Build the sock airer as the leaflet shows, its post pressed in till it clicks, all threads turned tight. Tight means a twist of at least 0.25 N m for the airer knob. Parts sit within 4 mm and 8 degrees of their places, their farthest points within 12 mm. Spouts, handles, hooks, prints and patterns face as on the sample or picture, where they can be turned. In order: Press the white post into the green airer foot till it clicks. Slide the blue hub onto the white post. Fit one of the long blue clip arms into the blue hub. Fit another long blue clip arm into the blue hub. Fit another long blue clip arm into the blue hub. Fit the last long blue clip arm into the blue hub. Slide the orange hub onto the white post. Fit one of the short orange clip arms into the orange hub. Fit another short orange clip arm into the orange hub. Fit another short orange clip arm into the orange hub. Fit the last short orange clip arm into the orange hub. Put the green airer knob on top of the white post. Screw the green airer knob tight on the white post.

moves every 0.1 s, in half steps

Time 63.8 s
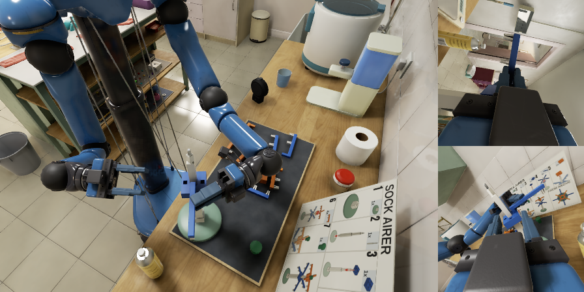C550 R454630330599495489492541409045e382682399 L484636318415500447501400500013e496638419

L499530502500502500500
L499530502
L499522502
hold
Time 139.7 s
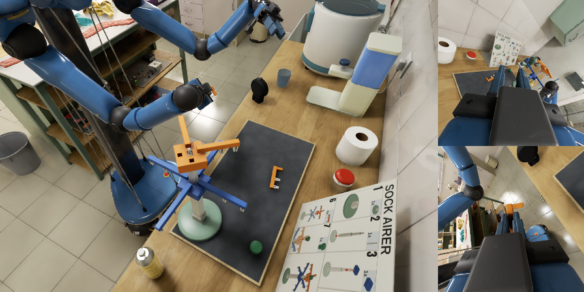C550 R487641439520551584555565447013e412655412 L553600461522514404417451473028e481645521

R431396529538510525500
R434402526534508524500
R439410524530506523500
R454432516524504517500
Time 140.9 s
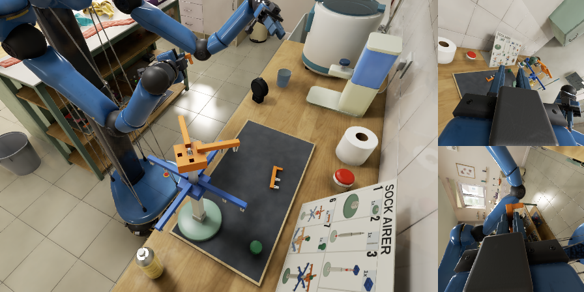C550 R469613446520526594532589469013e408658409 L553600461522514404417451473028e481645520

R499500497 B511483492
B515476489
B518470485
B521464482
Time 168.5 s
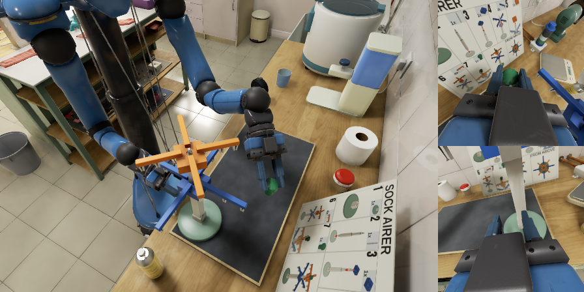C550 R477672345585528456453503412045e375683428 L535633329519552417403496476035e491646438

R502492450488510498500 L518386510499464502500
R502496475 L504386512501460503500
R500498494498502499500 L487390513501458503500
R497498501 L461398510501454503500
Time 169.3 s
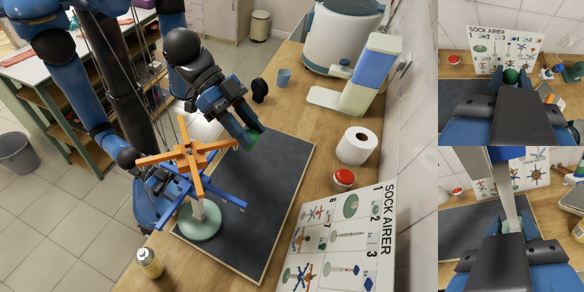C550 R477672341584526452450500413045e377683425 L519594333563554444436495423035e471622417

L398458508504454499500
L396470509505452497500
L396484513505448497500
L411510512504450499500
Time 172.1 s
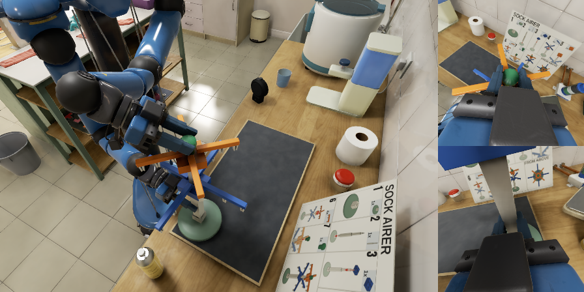C550 R485674336584526452450500413026e383682419 L487601337584553493491501400035e445605412

L503506499500520500500
L501506496499538502500
L502506494499552502500
L500506494499562502500
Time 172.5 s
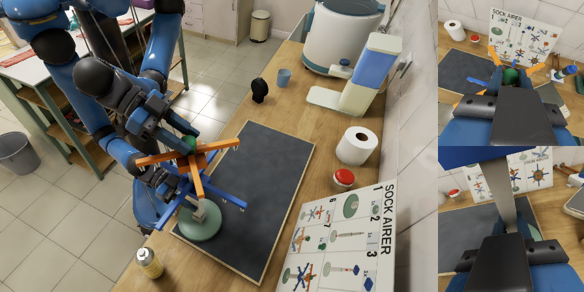C550 R485674336584526452450500413026e383682419 L486601336578553467461501408035e446620415

L500506494500568500500
L498506493500570500500
L498506493500568500500
L496506492500568500500
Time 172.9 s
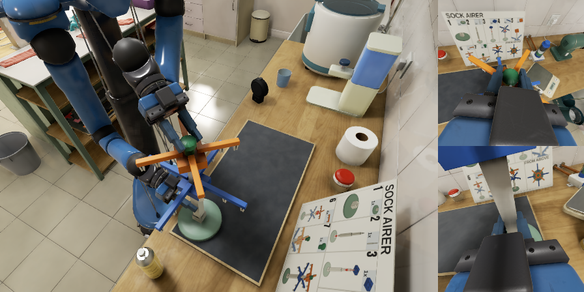C550 R485674336584526452450500413026e383682419 L485601335551553433420501440035e454634421

L496506494500570500500
L496506494500570500500
L494506494500570500500
L493506496500570500500
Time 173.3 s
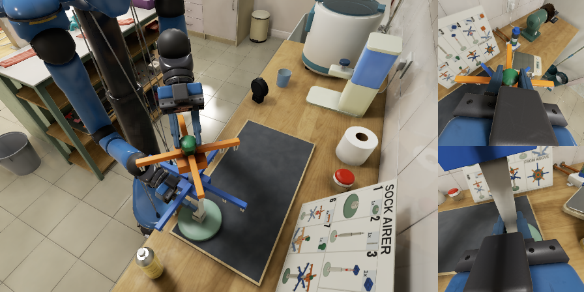C550 R485674336584527452450500413026e384682419 L484601334510553416401501489035e468638424

L492506497500570500500
L492506497502570501500
L492506499502570501500
L492506499500570500500
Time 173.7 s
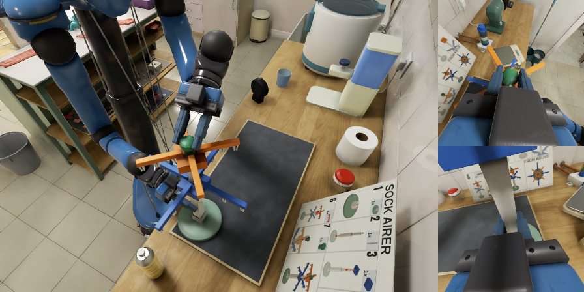C550 R485674336583528452450500413026e384682419 L482601334466553423409501541035e483634426

L494506500502570501500
L493506502502570501500
L493506502500568500500
L495506503500560500500
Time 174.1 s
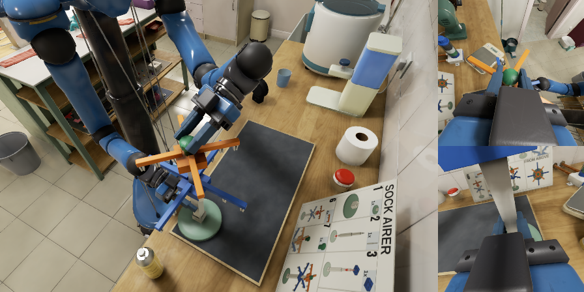C550 R485674336583528452450500413026e384682419 L481601335432553450441501581035e492619423

L495506503502550501500
L497506503502540501500
L497506501500530500500
L497506501500520500500
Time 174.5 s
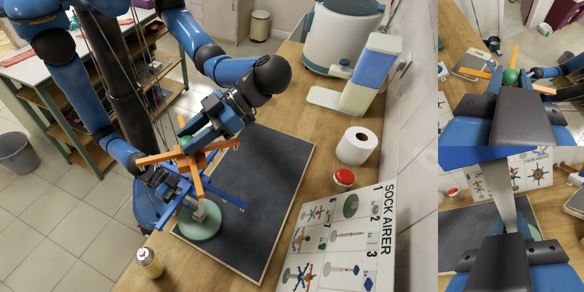C550 R485674336583527452450500413026e384682419 L481601336421553469464501593035e494601420

hold
hold
hold
L499502497502500501518
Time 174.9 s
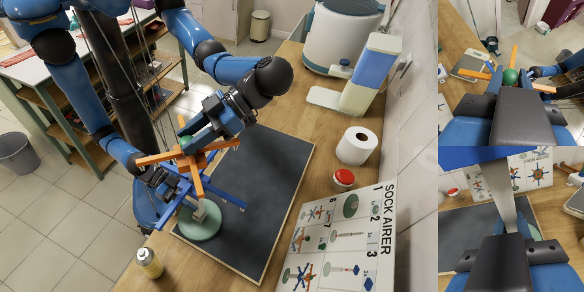C550 R485674336583527452450500413026e384682419 L481601336420553472467501594035e494598420

L499500497502498501500
L499500497500490500500
L499500497500480500500
L501500496502468501500
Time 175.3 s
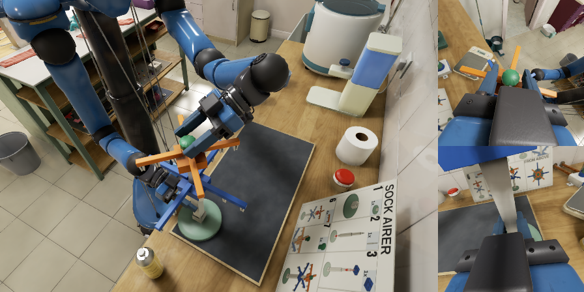C550 R485674336583527452450500413026e383682419 L480601335424553463457501590053e494604421

L503500497500458500500
L503500497500446500500
L504500495500436500500
L506498496500428500500
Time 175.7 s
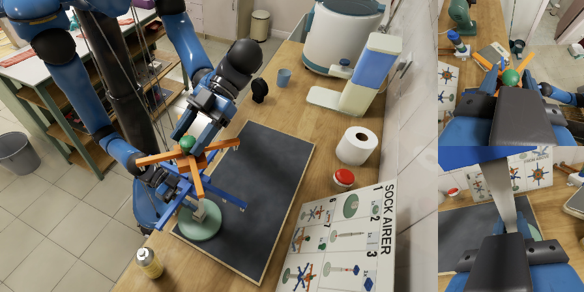C550 R485674336583527452450500413026e383682419 L482602334448554434422501562053e490624424

L508498496500424500500
L510498497499422502500
L510498497500420500500
L509498499500418500500
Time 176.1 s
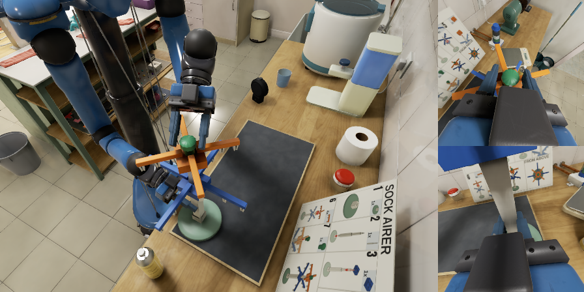C550 R485674336583527452450500413026e383682419 L483601334495554416400500506053e477636425

L510500501500418500500
L510500501501420498500
L509500503501420498500
L509500505500418500500
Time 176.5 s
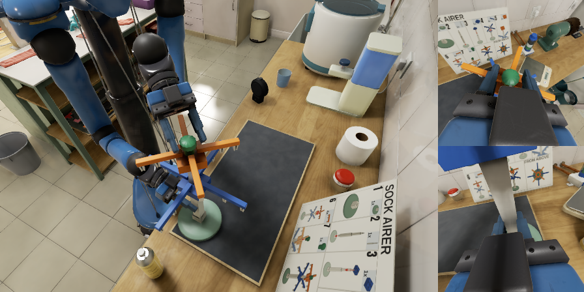C550 R485674336583527452450500413026e384682419 L485601334539553425411500454053e459637422

L509500505500418500500
L506498506503420499500
L506498508503422499500
L504498508501428498500
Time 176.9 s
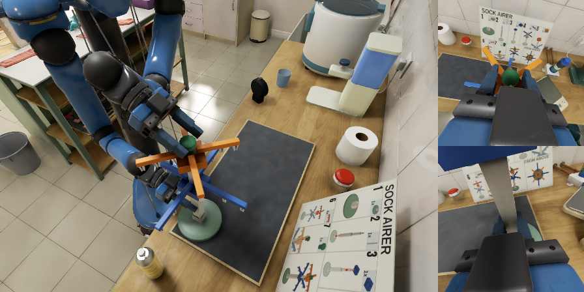C550 R485674336583527452450500413026e384682419 L487601336578553467460501408053e447624417

L502500507500438500500
L502500507500448500476
L502498507500460500500
L503500505500470500500
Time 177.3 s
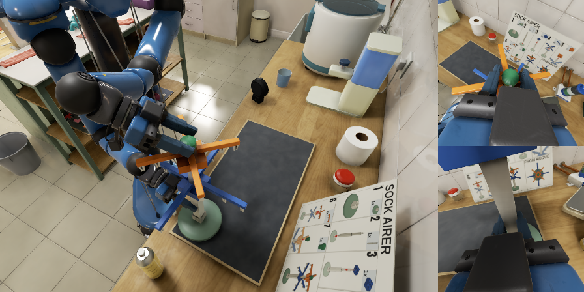C550 R485674336583527452450500413026e383682419 L487601337585553497496501400039e445605412

L501500503499484502500
hold
L502500501500506500500
L501500498500514500493
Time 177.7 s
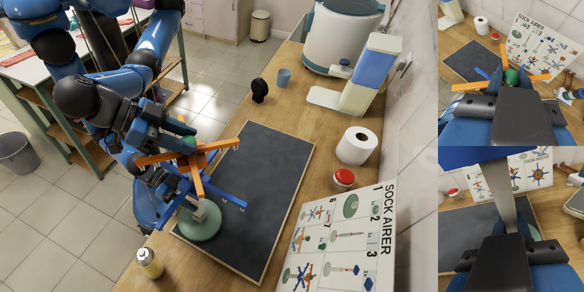C550 R485674336584527452450500413026e383682419 L487601337585553498498500400035e445600411

L501502496499526502504
L501502496500540500500
L501502496500550500500
L500502494500560500500
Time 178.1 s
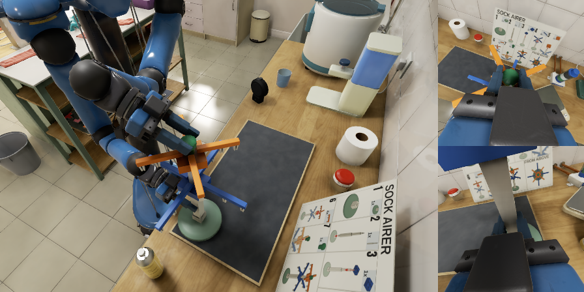C550 R485674336583527452450500413026e383682419 L487601336581553476471500404035e445617414

L498502493500568500500
L498502493500570500500
L498502493500570500500
L496502492500572500500
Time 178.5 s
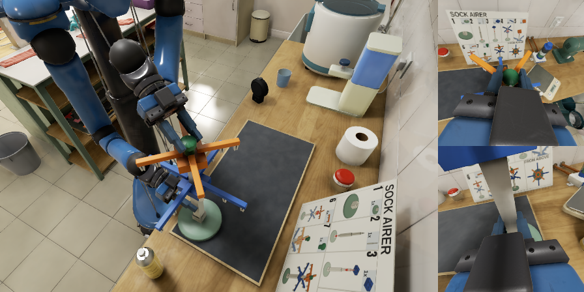C550 R485674336583527452450500413026e384682419 L486601335554553434422500437035e453633420

L496502494500572500500
L496502494500570500500
L493502496500570500500
L493502496500572500500
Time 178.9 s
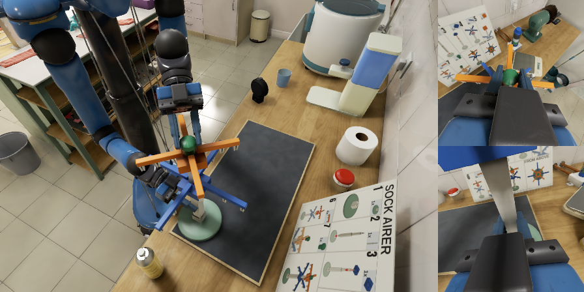C550 R485674336583527452450500413026e384682419 L484601334512553416401501486035e467638424

L492502497500572500500
L492502499500572500500
L492502499500572500500
L494502500500572500500
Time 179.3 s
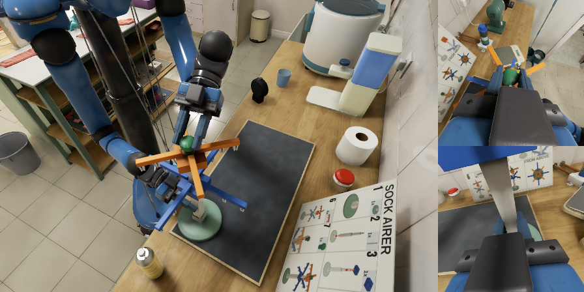C550 R485674336583528452450500413026e384682419 L482601334466553422409501540035e482634426

L493502502500570500500
L493502502500570500500
L495502503500568500500
L495502503500558500500
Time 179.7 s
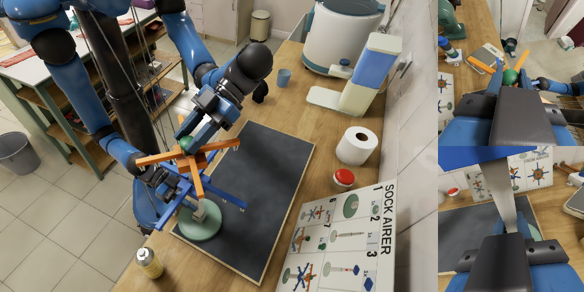C550 R485674336583528452450500413026e384682419 L481601335431553450442500581035e492619423

L497502503500550500500
L497502503500540500500
L497502501500530500500
L500502500500518500500
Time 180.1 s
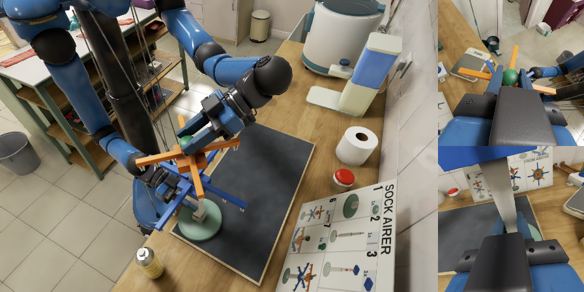C550 R485674336583527452450500413026e384682419 L481601336420553472467501594035e494599420

L500502500
hold
hold
L501500498500498500518
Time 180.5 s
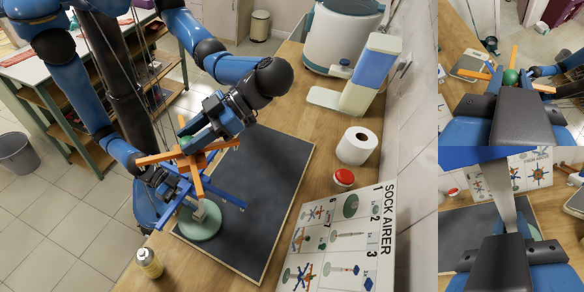C550 R485674336583527452450500413026e384682419 L480601336420553472468501595035e494596420

L501502498500496500500
L501502498500488500500
L501500498500480500500
L503498497500468500500
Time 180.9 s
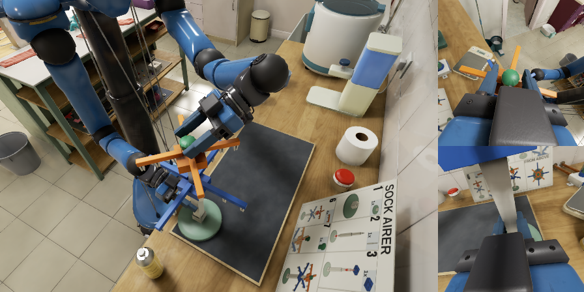C550 R485674336583527452450500413026e383682419 L480602335424553463457501590053e494605421

L504500495500458500500
L504500495500448500500
L504498495500436500500
R502500501 L506498496500428500500
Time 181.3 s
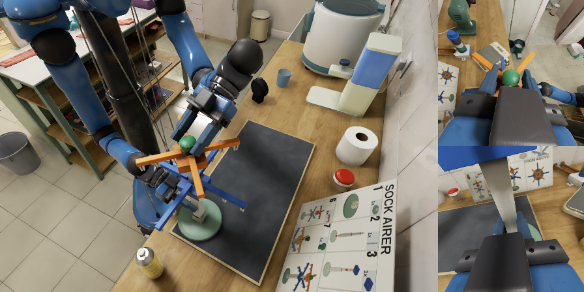C550 R485674336583527452450500413026e383682419 L482602334447554434422501563053e490624424

L508498496500422500500
L510498497498420499500
L509498499498420499500
L509500499500420500500
